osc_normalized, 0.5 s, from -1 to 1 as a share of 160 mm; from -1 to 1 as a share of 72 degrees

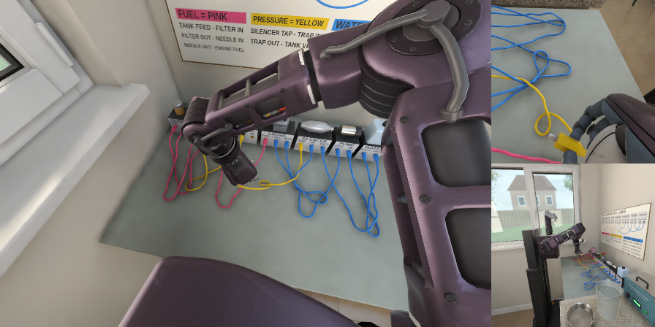R 349 127 131, 48 20 -85, -40 -82 -42, 2, tips 14 29 91, 17 49 91, 5 38 53, -9 37 47, -18 36 42. Base. Head 23 56. Camera 116 27 527, 51 22 -83, 39 -92 0

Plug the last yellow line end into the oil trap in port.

[0.401, 0.139, -0.041, 0.102, -0.025, 0.229, 1.00, 0.001, 0.009, -0.006, 0.001, -0.006, -0.006, 0.000, 0.000, 0.000, 0.000, 0.000, 0.000, 0.000, 0.000, 0.000, 0.000, 0.000, 0.000, 0.000, 0.000]
